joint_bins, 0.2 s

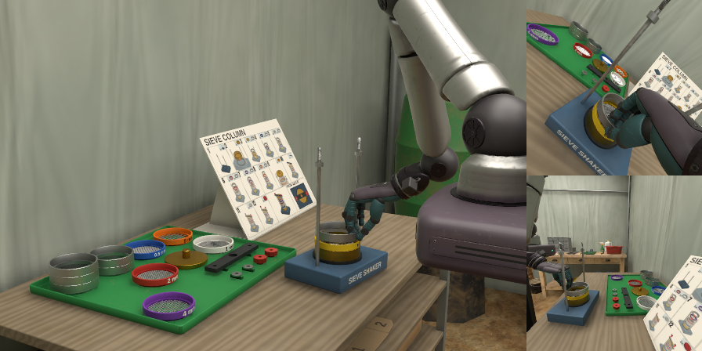R joints 36 50 -21 129 -62 -66 13, 377 -207 110, 27 3 -96, 96 8 27, 1, tips 15 38 124, 21 54 126, 4 53 124, -12 54 122, -27 51 109. Torso joints 775. Base. Camera -113 1058 551, 48 -84 -23, -87 -50 0

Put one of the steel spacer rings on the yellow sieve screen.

129 131 129 127 129 127 126 0 128 128 128 128 128 128 128 128 128 128 128 128 128 128 128 128 128 128 128
